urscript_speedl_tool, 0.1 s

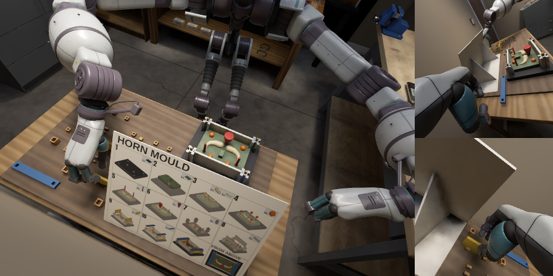R -244 586 258, -3 100 -6, -38 -7 -92, 20, tips 21 38 153, 34 78 155, 9 78 155. L 371 539 147, -13 99 0, 99 13 10, 8, tips 24 -38 133, 26 -79 135, 9 -54 93. Base. Camera 1494, 11 82 56, 99 -13 0

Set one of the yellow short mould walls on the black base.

speedl(in_tool([-0.010, 0.004, 0.006, 0.00, 0.00, 0.00]), a=5) # right
rq_move(212) # right
set_thumb([0.000, 0.000, 0.000]) # right
set_index([0.000, 0.000, 0.000]) # right
set_middle([0.000, 0.000, 0.000]) # right
speedl(in_tool([0.000, 0.000, 0.000, 0.00, 0.00, 0.00]), a=5) # left
rq_move(237) # left
set_thumb([0.000, 0.000, 0.000]) # left
set_index([0.000, 0.000, 0.000]) # left
set_middle([0.000, 0.000, 0.000]) # left
set_base([0.000, 0.000, 0.00])
